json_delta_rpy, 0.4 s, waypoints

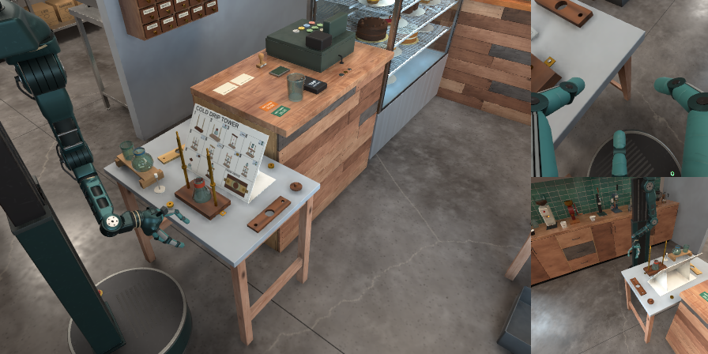R 267 -189 75, 59 -38 -71, -80 -42 -44, 99, tips 0 -58 153, 50 29 153, -50 29 153. Base. Camera 5 -1157 1181, 42 62 -66, 81 -58 -3

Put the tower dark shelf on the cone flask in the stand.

{"arm": {"position": {"x": 3.3, "y": -0.4, "z": -1.4}, "rotation": {"roll": 0.0, "pitch": 0.3, "yaw": 0.0}, "grip": 0.68, "thumb": {"thumb_x": 0.0, "thumb_y": -0.3, "thumb_z": 0.0}, "index": {"index_x": 0.2, "index_y": 0.3, "index_z": 0.0}, "middle": {"middle_x": -0.2, "middle_y": 0.4, "middle_z": 0.0}}, "base": {"forward": 78.3, "left": -6.8, "turn_left": -10.4}}
